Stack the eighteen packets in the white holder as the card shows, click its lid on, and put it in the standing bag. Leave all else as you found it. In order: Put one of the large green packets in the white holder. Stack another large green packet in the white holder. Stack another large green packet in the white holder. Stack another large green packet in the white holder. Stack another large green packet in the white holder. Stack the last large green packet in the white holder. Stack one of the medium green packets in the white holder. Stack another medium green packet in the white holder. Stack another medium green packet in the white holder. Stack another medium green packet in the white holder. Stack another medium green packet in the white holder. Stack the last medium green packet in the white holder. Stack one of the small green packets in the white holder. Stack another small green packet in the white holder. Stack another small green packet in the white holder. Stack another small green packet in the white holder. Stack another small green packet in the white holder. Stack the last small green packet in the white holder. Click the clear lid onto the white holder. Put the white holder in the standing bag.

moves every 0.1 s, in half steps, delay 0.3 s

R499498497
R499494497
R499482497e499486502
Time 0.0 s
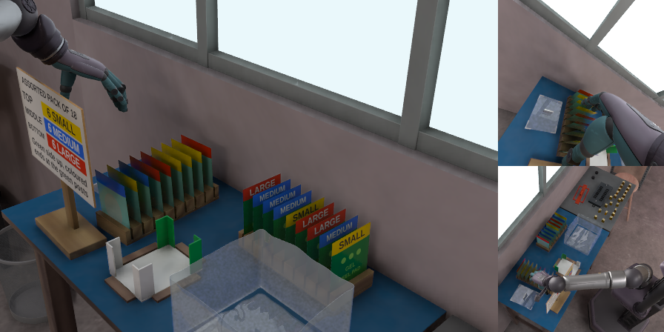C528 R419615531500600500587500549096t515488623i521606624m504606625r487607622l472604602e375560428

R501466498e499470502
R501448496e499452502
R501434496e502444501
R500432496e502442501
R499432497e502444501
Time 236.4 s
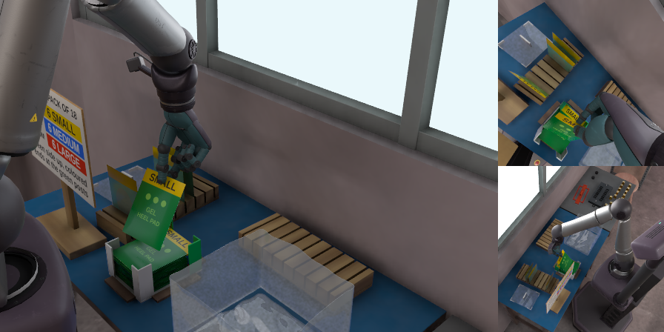C528 R461631487464583457556556561000t515540624i516554625m506545564r489542558l478541552e445519423

R480504484
R475502486
R476500484500502500500
R479498481500506500500
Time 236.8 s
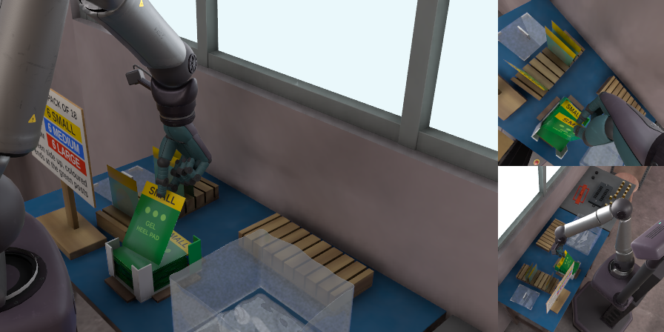C528 R461634483464583457556556561000t515540624i516554625m506545564r489542558l478541552e445519422

R488498476500514500500
R496498473500520500500
R501500470500524500500
R501498475500522500500
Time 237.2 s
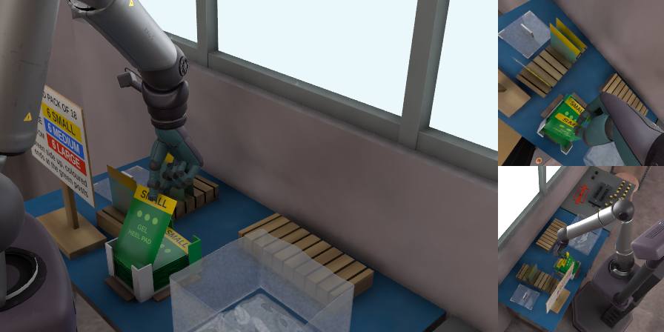C528 R457635480464583457557556560000t515540624i516554625m506545564r489542558l478541552e442518421

R503498482500516500500
hold
hold
hold
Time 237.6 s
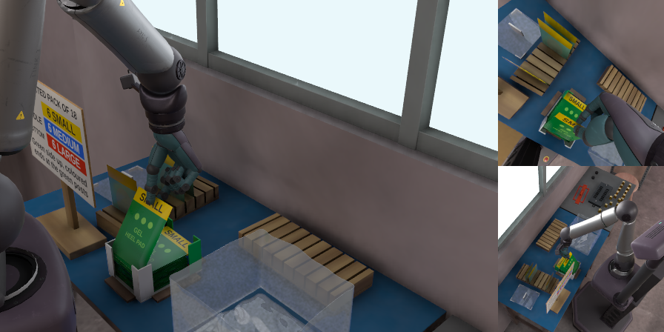C528 R457634477459583462563556553000t515540624i516554625m506545564r489542558l478541552e439516419

hold
R498506499503500497500t500502499i500497499
R500512500506498496500t499500500i500499500
R505522504509498493500t500498500i500502500
R513528511510496491500t500496500i499504500
R518538515512496490500t501488500i499512500m500500502r500500502l500500502
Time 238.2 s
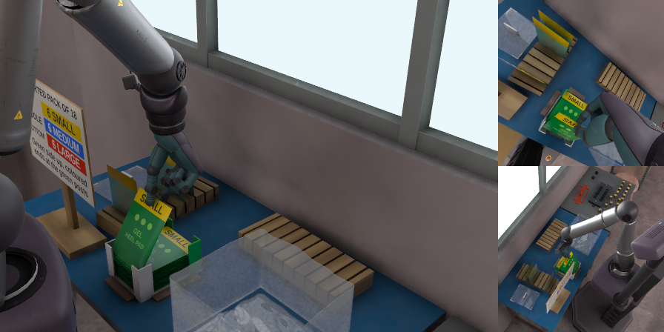C528 R457635476458583463565556552000t515539624i516554625m506545564r489542558l478541552e438516418

R521544519513496488500t500488500i499512500m500499505r500500503l500500503
R521550517513496488500t500492500m500500504r500499504l500500503
R520554516513496488500m500499506r500500504l501498504
R515554510513496488500m500499505r500500502
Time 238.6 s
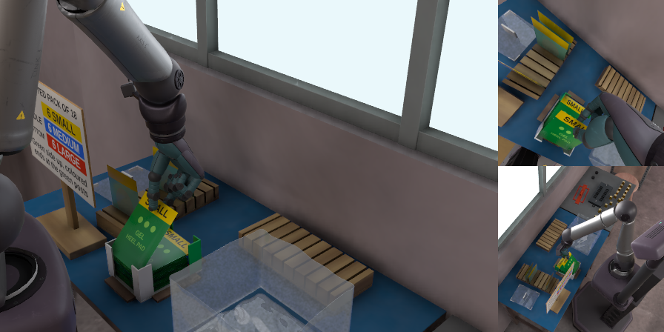C528 R459639478462586467566550555003t515534624i516559625m506545565r490542558l478541553e440517420

R510554508511496487500i500500501r500500502l501499503
R505548504511498487500m500500502r500500502
R503540503511498489500
R505528504r500500501l500500501
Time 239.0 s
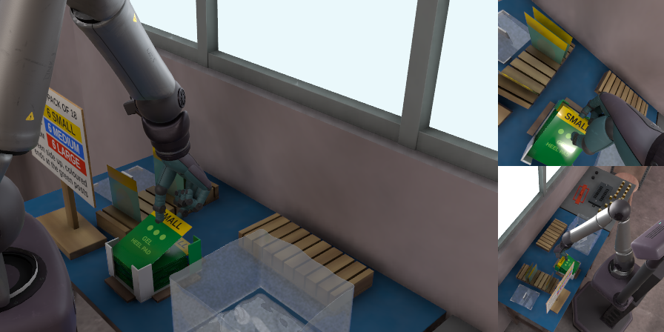C528 R463648481469591472568542560014t515526624i515568625m506543572r490541563l478539557e444519425

R509518505r500499501
R512510509503500497500m500500501
R514502509503500497500
R508488507
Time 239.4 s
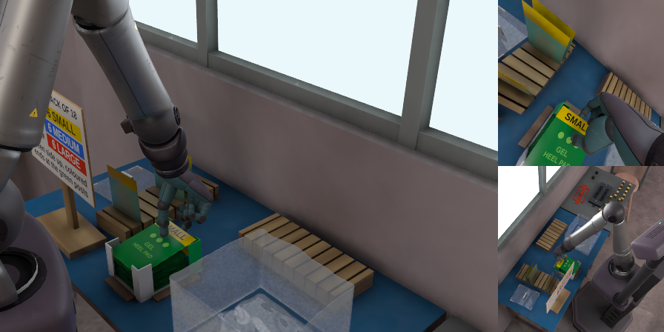C528 R464655482474594477569535563014t515526624i515568626m506543574r490541565l479539559e444521432

R505474504503496499500
R500458506502488501500
R498450512504476501500
R497458518503464503500
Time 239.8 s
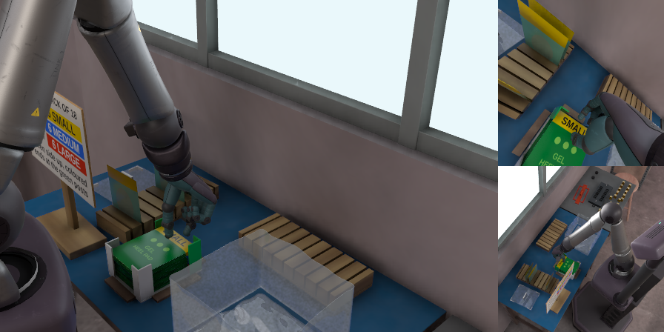C528 R466656484475594478570533564014t515526624i515568626m506543574r490541566l478539560e444522434

R495472524505456504500e548510452
R494482526504452506500
R494488528506450507500
R494490528506450507500
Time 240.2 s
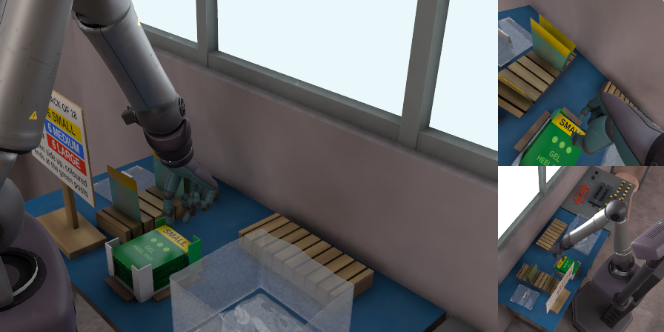C528 R466649486477595477563532571014t515526624i515568626m506543574r490541566l478539560e446520427

R494490528507450505500
R494490528507448505500
R494490528507448505500
R494490528506450507500
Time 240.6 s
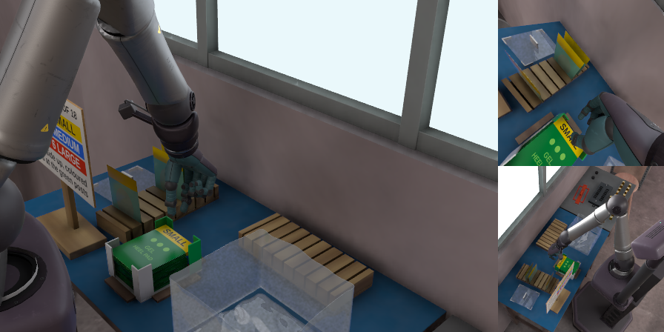C528 R465647490481595473541532586014t515526624i515568626m506543574r490541566l478539560e455524421

R494490528506450507500
R494490528506450507500
R494490528507450505500
R496490526507450505500
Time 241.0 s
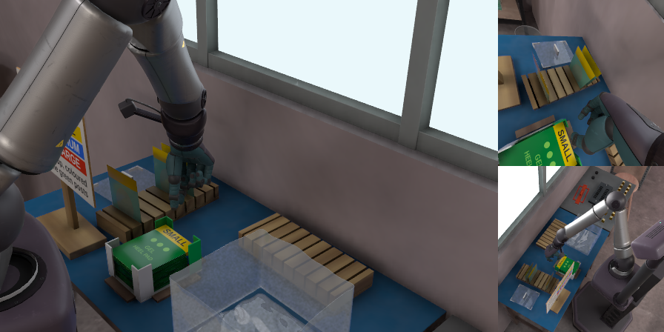C528 R464646495487595472514530594014t515526624i515568626m506543574r490541566l478539560e466530417

R494492526506448507500
R494492526506448507500
R494492528506450507500e553568507
R494490528507450505500e546566513
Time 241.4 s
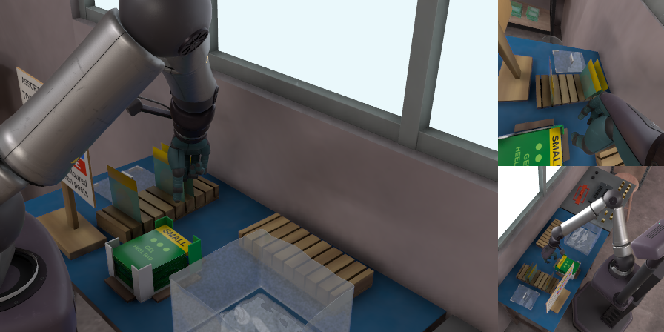C528 R464644500492596472487527595014t515526624i515568626m506543574r490541566l478539560e475538415

R494490528507450505500
R494490526506450507500
R494490526504450506500
R494490526504450506500
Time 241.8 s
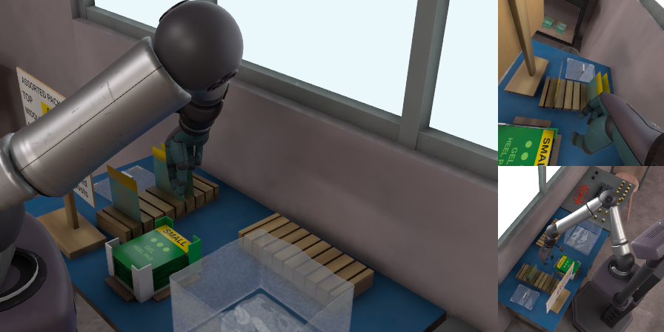C528 R463643504496596473460523589014t515526624i515568626m506543574r490541566l478539560e484549416

R494490526505448504500
R493488525507448505500
R493488525507450505500
R494488526506450507500
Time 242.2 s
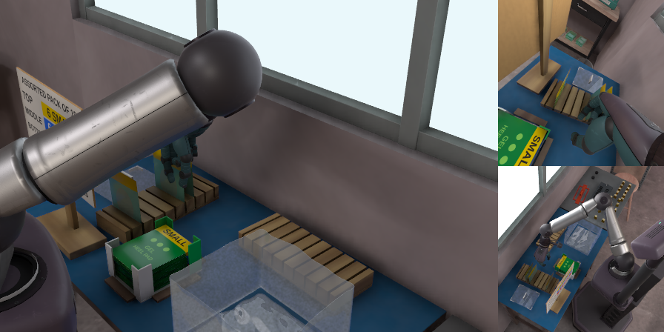C528 R463642509501597475437520575014t515526624i515568626m506543574r490541566l478539560e489558420

R494488526504450506500
R494488526504450506500
R494488526504450506500e500540556
R494486526507448505500e496536554
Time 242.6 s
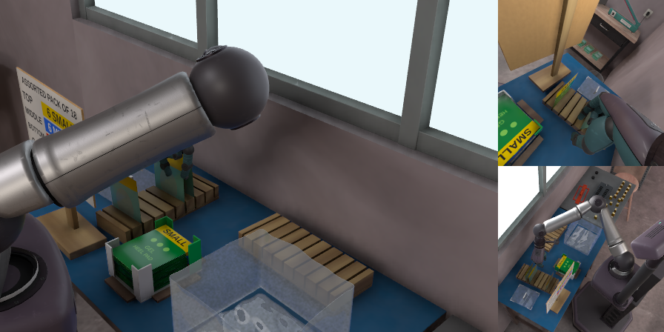C528 R462640513504598479418515555014t515526624i515568626m506543574r490541566l478539560e491564427

R494488526507448505500e493536557
R494488526507448505500
R494488526505450504500
R494488526504450506500
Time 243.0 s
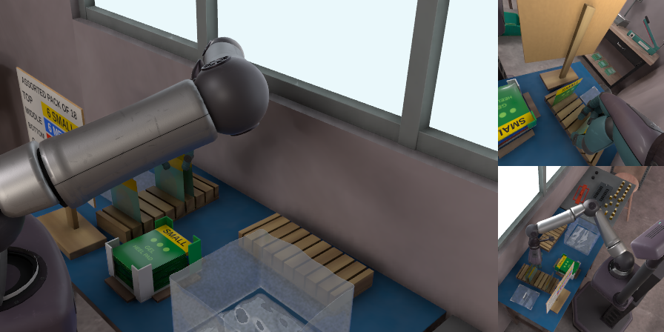C528 R461639518506598483405511530014t515526624i515568626m506543574r490541566l478539560e491570435

R495488524504450506500
R495486524504450506500
R495486524505450504500
R494486526507450505500
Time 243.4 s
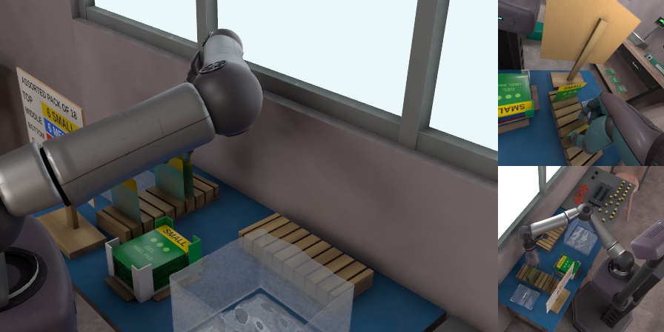C528 R461637523508599489400508503014t515526624i515568626m506543574r490541566l478539560e489574444

R494488526507448505500
R494488526507448505500
R494486526505450504500
R495486524505450504500
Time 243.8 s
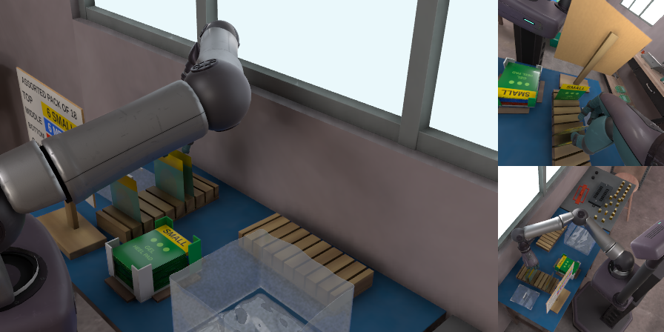C528 R460635527507600493403506476014t515526624i515568626m506543574r490541566l478539560e485577453

R495488524504450506500e453498555
R496492522504452506500e452492552
R497496520505456504500e453486550
R499506515504468501500e466492534
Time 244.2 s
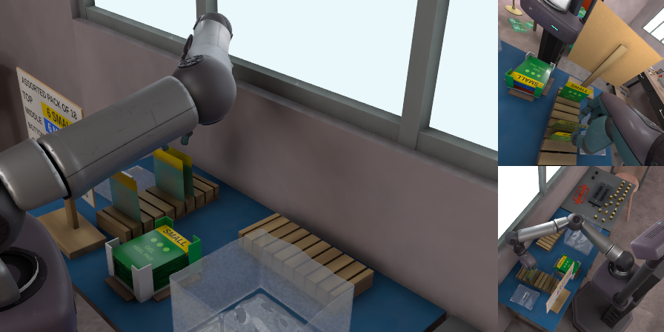C528 R459633532506600499413504450014t515526624i515568626m506543574r490541566l478539560e479578462

R499516508502480501500
R499518502
hold
hold
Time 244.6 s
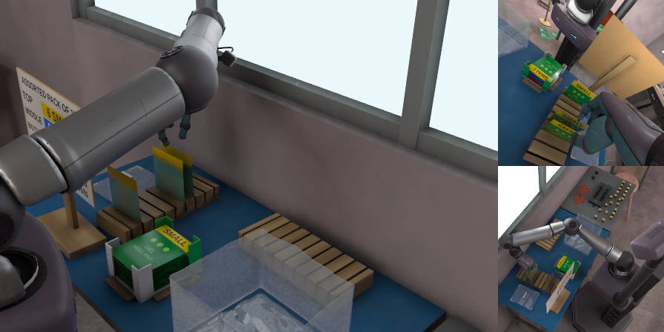C528 R459633536503600502428503431014t515526624i515568626m506543574r490541566l478539560e472577469

hold
hold
R499504497t500510501i500494500
R499510497503500499500
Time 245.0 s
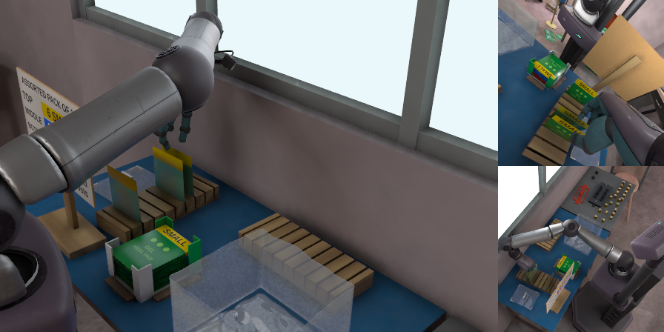C528 R459635536503600502431503428014t515526624i515568626m506543574r490541566l478539560e471577470

R499520497t500505500i500494500
R501526498t500502499i500497499
R503526499t501506498i501493498m500500499r500500499l501500499
R503522499t500502500i500496500m500501500r500500501l501500500
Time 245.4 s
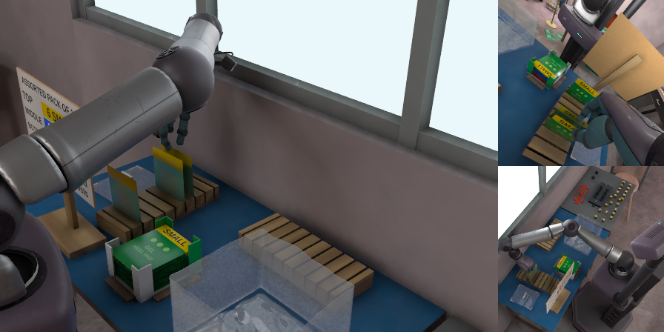C528 R459636536503600503431504428004t515534625i515563626m506543574r490541566l478539560e472577470

R501514498t500502499i500497499m500500499r501500500
Rt500504499i501495499m500500497r500500497l500500498
R499502497t500499500i500500501m499500500r500500501l500500501
Ri500503501m500500501r500500501l500500501
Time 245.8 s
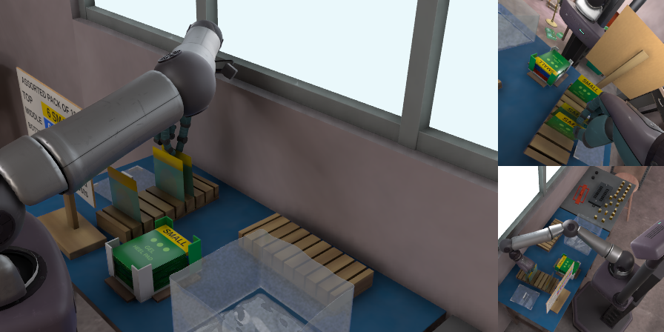C528 R459641537503600503431504428000t516537624i516557625m506544574r490540566l479539559e472579470

Rt500501499i500499499m500500501r500500501l501500500
Rt500499501i500501500m500500501r500500501l501500500
Ri500500501
Rt500502501i500498501
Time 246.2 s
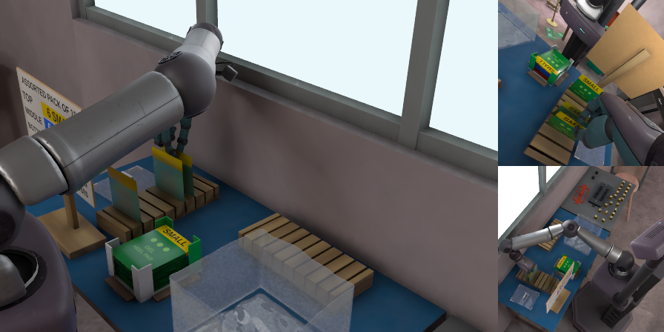C528 R459641537503600503431504428000t515537624i516557625m506544574r490540566l479539560e472580470

Rt500504500i500495500
Rt500505500i501494500
Rt499501499i500498499
Rt500505498i501494498m500500499r500500498l500500499
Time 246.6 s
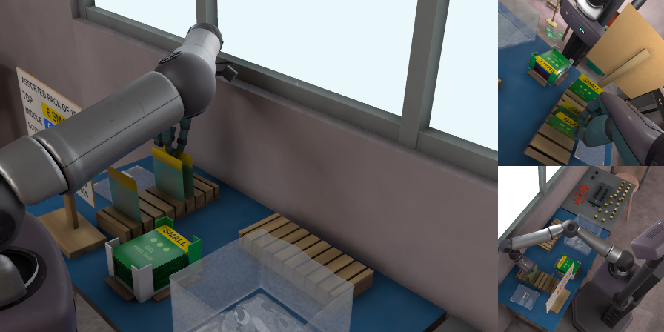C528 R459641537503600503431504428000t515538624i516556626m506544574r490540566l479539560e472580470

Rt501508497i501493497m500500497r500500497l500500497
hold
Rm500500497r500500497l500500497
Rm500500497r500500497
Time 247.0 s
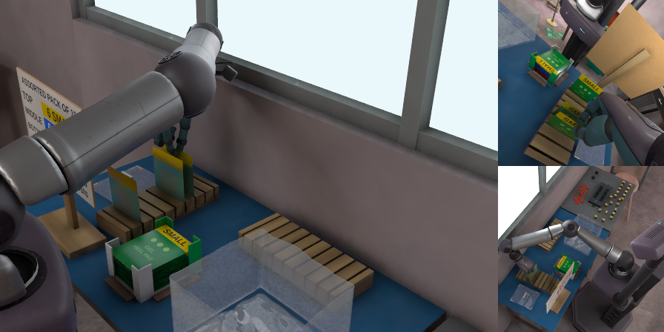C528 R459641537503600503431504428000t515539624i516554626m506544574r490540565l479539559e472580470

Rm500500497r500500497l500500498
R499488497i501493498m500500497r500500497l501501498
R499474497
R500448496m500500497r500501498l500501498
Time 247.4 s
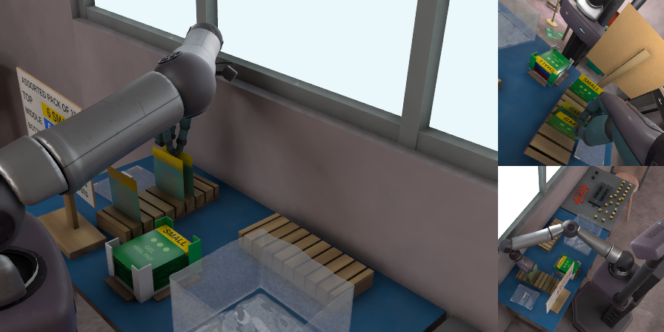C528 R459641537503600503431504428000t515539624i516554625m506544570r490540562l479539556e472580470

R498422493
R516410476498506499500
R539410453497516497500m500501498r499501499l500501499e515438456
R560424433496526494500
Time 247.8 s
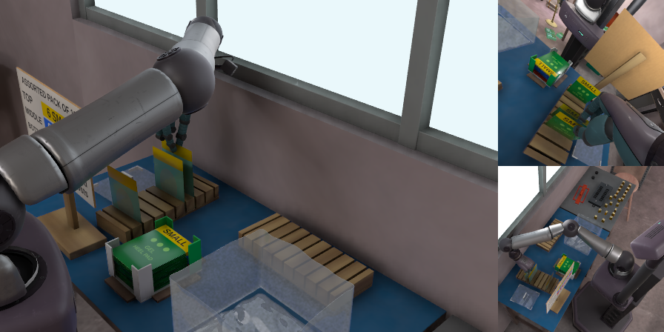C528 R459637537503600503431504428000t515539624i516554626m506544566r490541559l479540553e472578470

R566440423495536492500
R550460431493542491500
R526478448491548490500
R505490465491550490500
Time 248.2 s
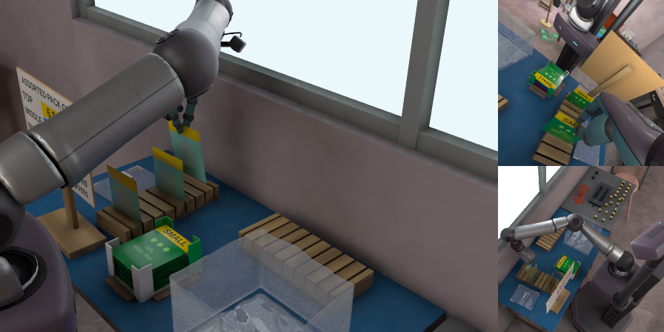C528 R465624530505600501425505434000t515539624i516554626m506545564r490542558l478541552e474569464

R495494474491552490500
R492496477491552490500
R492496477492552488500
R489498479492550488500
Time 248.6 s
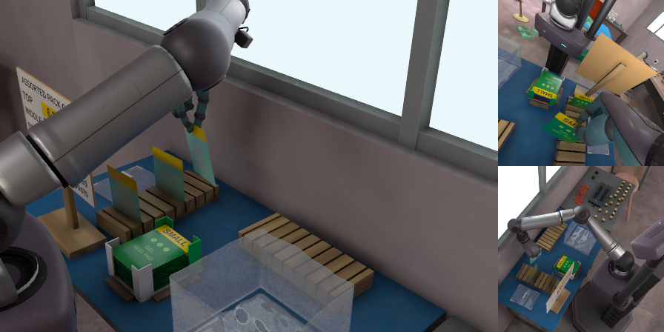C528 R470620522510599495411507455000t515539624i516554626m506545564r490542558l478541552e478562454

R491498479492550488500
R489498479491552490500
R491496479492552488500
R491496479492552488500
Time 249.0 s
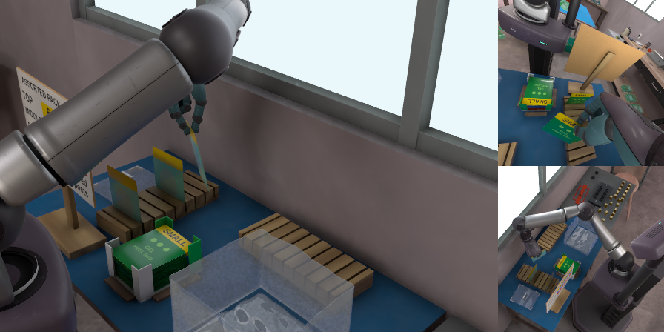C528 R469620519514598486402511481000t515539624i516554626m506545564r490542558l478541552e479558448

R491496479494552489500
R491498479494552489500
R492498477494552489500e492468465
R492498477491550490500
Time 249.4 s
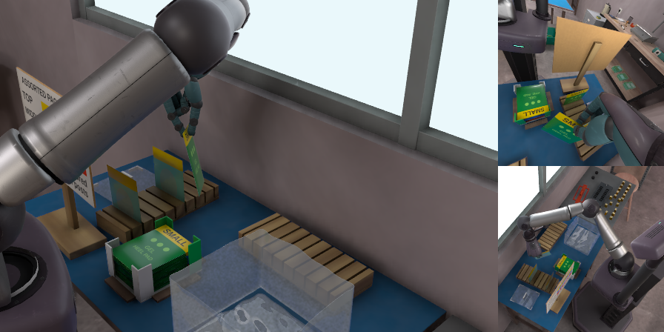C528 R468619515515596477402517508000t515539624i516554626m506545564r490542558l478541552e479552443

R493498478491550490500
R493498480492550488500
R491498479492552488500
R491498479492552488500
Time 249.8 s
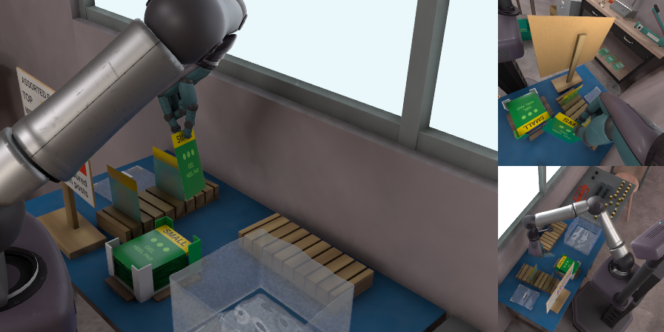C528 R466619512513594469409524534000t515539624i516554626m506545564r490542558l478541552e477547437

R493498478492552488500
R493496478494552489500
R493496478494550489500
R492496477492550488500
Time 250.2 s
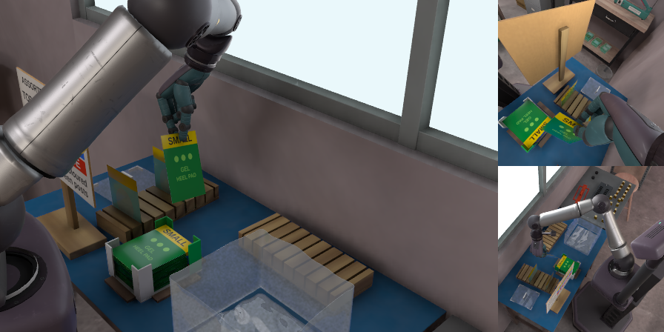C528 R465619509509592461424532557000t515539624i516554626m506545564r490542558l478541552e473540432

R492498477492550488500
R493498478492552488500
R493498478492552488500
R493498478492552488500
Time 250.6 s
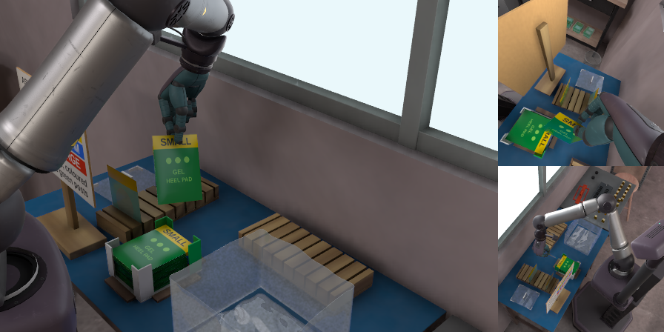C528 R464619506503589455444539574000t515539624i516554626m506545564r490542558l478541552e468534428

R493498478492552488500
R493496478492550488500
R494496476492550488500
R494496476492550488500
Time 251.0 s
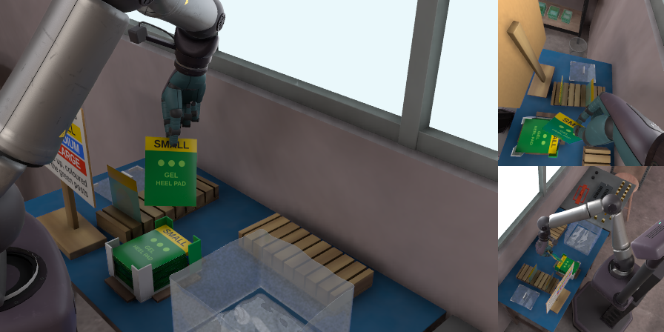C528 R462619502495587451470545584000t515539624i516554626m506545564r490542558l478541552e461528426

R494498476492552488500
R493498478492552488500
R492498477492552488500
R492496476492550488500
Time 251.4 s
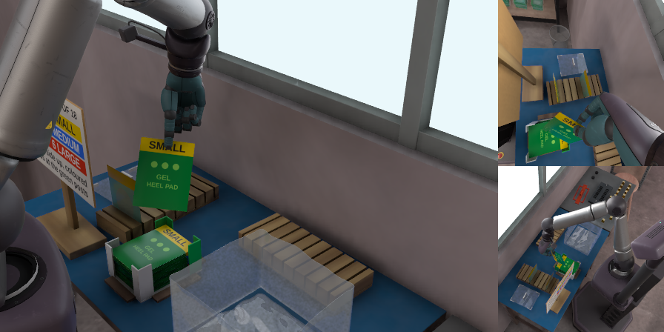C528 R461618499487585449497551586000t515539624i516554626m506545564r490542558l478541552e453523424

R494496476492550488500
R494496476492550488500
R494498476492550488500
R494508476492548488500
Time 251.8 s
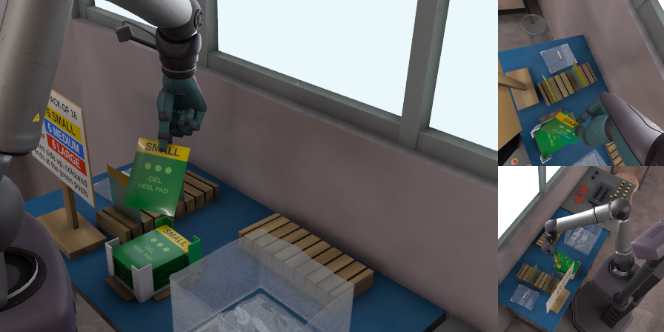C528 R460618496478584450524554581000t515539624i516554626m506545564r490542558l478541552e445519423

R493524478493544491500
R494536483495534492500
R496542488
R498534493499510497500e516506508
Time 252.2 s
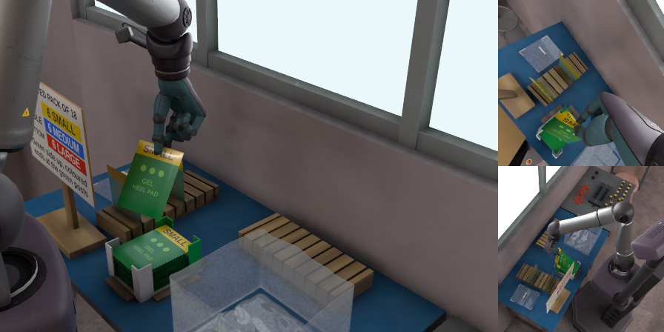C528 R459618493470583454548555568000t515539624i516554626m506545564r490542558l478541552e439517423

hold
hold
hold
hold
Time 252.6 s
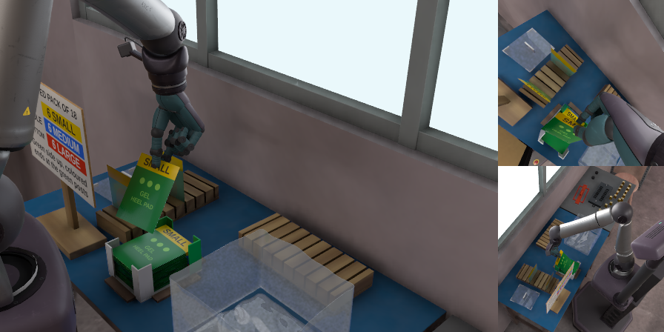C528 R458625491467583456557555561000t515539624i516554626m506545564r490542558l478541552e439517425

R504506489506498500500
R511516476511496500500
R521530463511496500500
R524540454
R517540455
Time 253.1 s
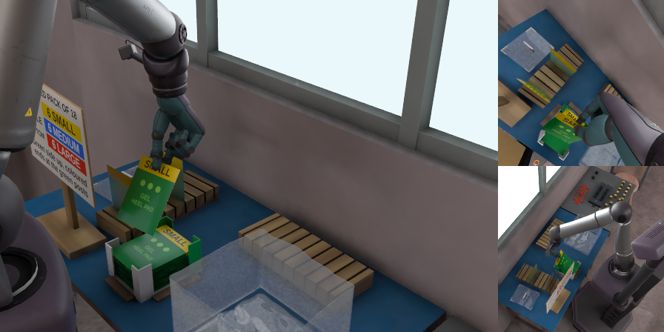C528 R458625491467584456557555561000t515539624i516554626m506545564r490542558l478541552e440517424

R505532464
R494520472
R487512478
R480504484
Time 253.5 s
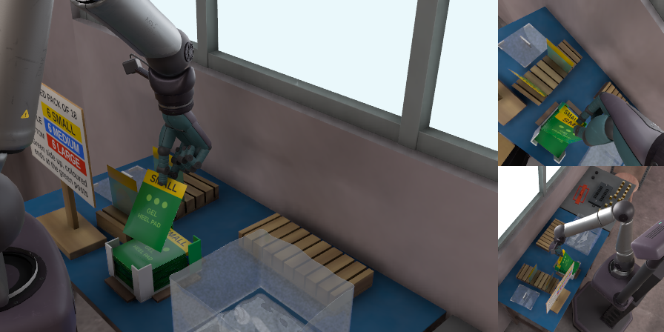C528 R462631486467585460556552565000t515539624i516554626m506545564r490542558l478541552e440517422

R475502486
R475498486501502498500
R479498481500506500500
R488498476500514500500
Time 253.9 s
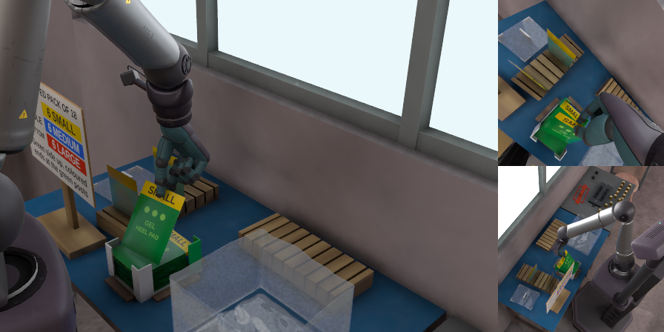C528 R460634482467585460556552565000t515539624i516554626m506545564r490542558l478541552e439517421

R496498473500522500500
R500500472500524500500
R503500475500522500500
R503500482500516500500
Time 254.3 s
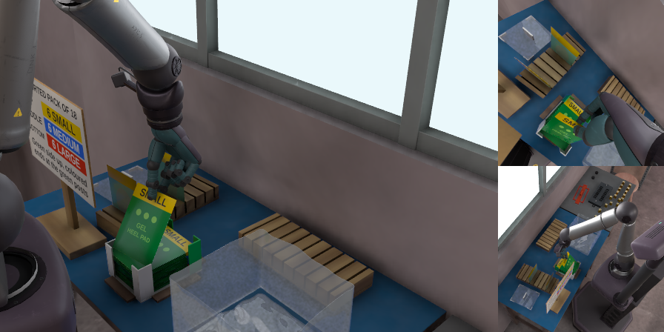C528 R457634480467586461558552563000t515539624i516554626m506545564r490542558l478541552e436515420

R500498489
hold
hold
hold
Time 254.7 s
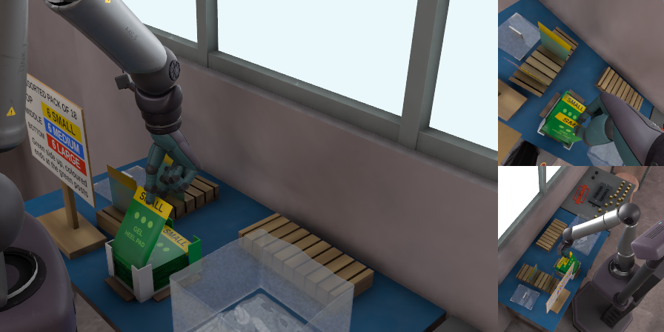C528 R457634476462586465565552556000t515539624i516554626m506545564r490542558l478541552e433514418

R501506498503500499500t502505498i501495498
R500512500505498498500t500502499i500498499
R507522505506498496500t500499500i500501500
R515528512507496492500t500497500i500503500
R520538516507496492500t500495500i499505500
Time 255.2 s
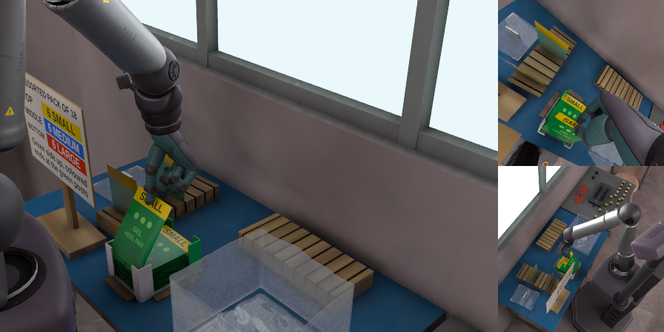C528 R457634476462586466566551555000t515539624i516554626m506545564r490542558l478541552e433514418

R523544519510496491500t500485500i499515499m500500502r500500502l500499502
R521550519510496491500t500489500i499512500m500497505l501497503
R520552516511496489500m500499504r500499506l501498504
R515554510510498491500l501498503
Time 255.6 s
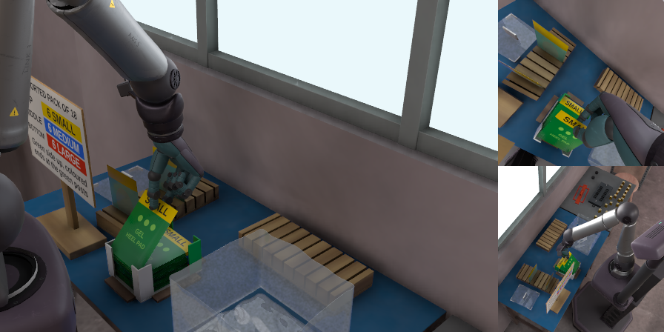C528 R459638478465588468567548557000t515536624i516556625m506545564r490542558l478541552e436515420

R510554508510498491500m500500502r500499505l500500502
R507548505510498491500i500499500m500500502r500500502l500500502
R505540504510498491500m500500502r500500502
R505528504m500500502l500500502
